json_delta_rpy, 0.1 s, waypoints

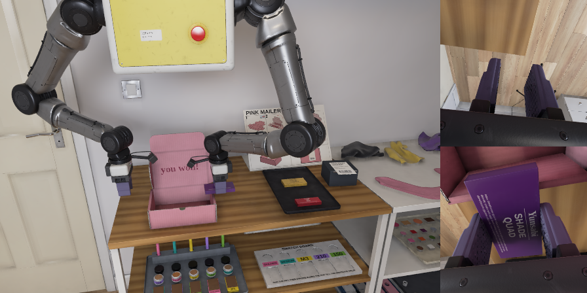R 156 -102 109, 0 0 -100, 99 11 0, 55. L 39 207 177, 0 0 -100, -99 -10 0, 30. Base. Camera -875 -98 677, 93 -1 -37, -2 -100 -3

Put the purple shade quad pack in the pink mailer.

{"right": {"position": {"x": -9.0, "y": 81.8, "z": -0.4}, "rotation": {"roll": 0.2, "pitch": 0.1, "yaw": 0.1}, "grip": 0.55}, "left": {"position": {"x": 0.5, "y": 0.2, "z": -0.4}, "rotation": {"roll": -0.8, "pitch": 0.1, "yaw": 0.1}}, "base": {"forward": 0.0, "left": -0.2, "turn_left": 0.0}}
